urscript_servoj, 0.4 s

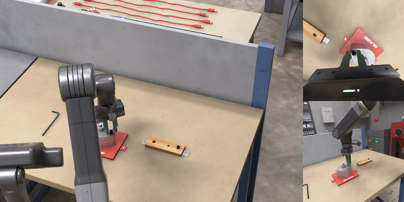R joints -30 41 83 0 56 166, 543 203 90, 1 0 -100, -69 72 0, 22. Torso joints 481. Base. Camera -618 -512 1443, 67 31 -67, 38 -92 -5
servoj([-0.5218, 0.7223, 1.4428, -0.0003, 0.9690, 2.8979])
rq_move(204)
set_torso([0.481])
set_base([0.000, 0.000, 0.0000])

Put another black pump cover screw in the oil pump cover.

servoj([-0.5114, 0.6884, 1.4261, -0.0004, 1.0217, 2.7998])
rq_move(195)
